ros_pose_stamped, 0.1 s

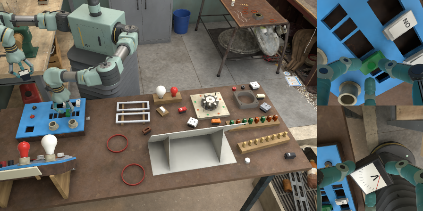R 390 -294 998, 0 0 -100, -99 13 0, 54, tips 0 -34 146, 28 18 146, -33 20 146. L 466 13 891, 0 0 -100, -92 -39 0, 29, tips 0 23 146, 20 -12 146, -19 -11 147. Base. Camera 1139 800 1903, -64 -24 -73, -36 93 1
right_pose: {position: {x: 0.3900, y: -0.2939, z: 0.9979}, orientation: {x: -0.659, y: 0.752, z: 0.001, w: 0.002}}
right_gripper: {position: 0.0539}
right_thumb: {thumb_x: 0.0000, thumb_y: -0.0336, thumb_z: 0.1460}
right_index: {index_x: 0.0276, index_y: 0.0176, index_z: 0.1461}
right_middle: {middle_x: -0.0330, middle_y: 0.0198, middle_z: 0.1464}
left_pose: {position: {x: 0.4665, y: 0.0127, z: 0.8907}, orientation: {x: 0.832, y: -0.554, z: -0.001, w: 0.000}}
left_gripper: {position: 0.0295}
left_thumb: {thumb_x: 0.0000, thumb_y: 0.0225, thumb_z: 0.1462}
left_index: {index_x: 0.0200, index_y: -0.0116, index_z: 0.1461}
left_middle: {middle_x: -0.0195, middle_y: -0.0114, middle_z: 0.1465}
base: {forward: 0.0000, left: 0.0000, turn_left: 0.000}

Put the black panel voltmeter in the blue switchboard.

right_pose: {position: {x: 0.3901, y: -0.2939, z: 0.9982}, orientation: {x: -0.659, y: 0.752, z: 0.001, w: 0.001}}
right_gripper: {position: 0.0394}
right_thumb: {thumb_x: 0.0000, thumb_y: -0.0225, thumb_z: 0.1432}
right_index: {index_x: 0.0171, index_y: 0.0112, index_z: 0.1422}
right_middle: {middle_x: -0.0175, middle_y: 0.0093, middle_z: 0.1415}
left_pose: {position: {x: 0.4694, y: 0.0070, z: 0.8904}, orientation: {x: 0.718, y: -0.697, z: -0.002, w: 0.000}}
left_gripper: {position: 0.0230}
left_thumb: {thumb_x: 0.0000, thumb_y: 0.0185, thumb_z: 0.1462}
left_index: {index_x: 0.0170, index_y: -0.0096, index_z: 0.1461}
left_middle: {middle_x: -0.0155, middle_y: -0.0084, middle_z: 0.1465}
